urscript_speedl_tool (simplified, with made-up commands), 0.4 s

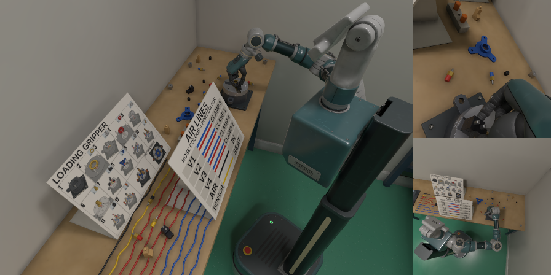R 146 757 1054, 20 98 5, -96 21 -18, 7, tips 15 30 124, 16 60 125, 7 45 63, -10 42 56, -22 42 51. Base. Camera 884, 0 73 68, 100 0 0

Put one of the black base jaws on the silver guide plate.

speedl(in_tool([-0.005, 0.004, 0.008, 0.01, -0.07, -0.03]), a=5)
rq_move(255)
set_thumb([0.000, 0.000, 0.000])
set_index([0.000, 0.000, 0.000])
set_middle([0.000, 0.000, 0.000])
set_ring([0.000, 0.000, 0.000])
set_little([0.000, 0.000, 0.000])
set_base([0.000, 0.000, 0.000])
